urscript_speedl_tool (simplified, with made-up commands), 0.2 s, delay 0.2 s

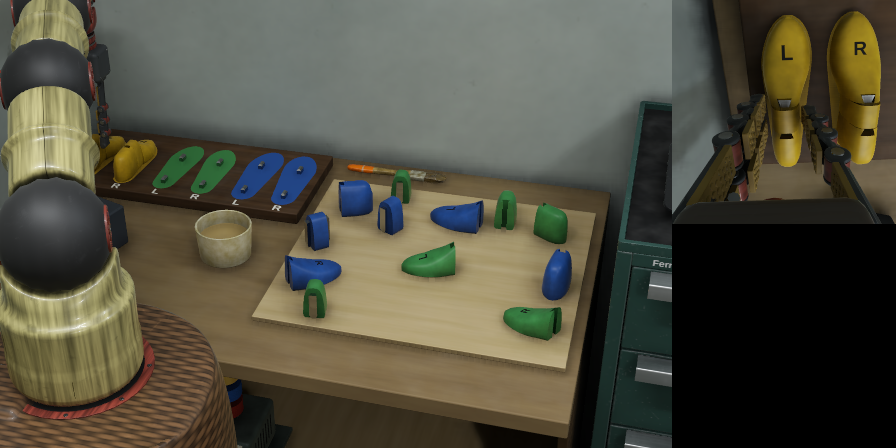R -479 964 1869, 0 100 0, 96 0 -29, 34. Base. Camera 1822, -1 53 85, 100 2 0

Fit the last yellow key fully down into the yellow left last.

speedl(in_tool([0.010, 0.000, -0.039, 0.00, 0.00, 0.00]), a=5)
rq_move(191)
set_base([0.000, 0.000, 0.00])
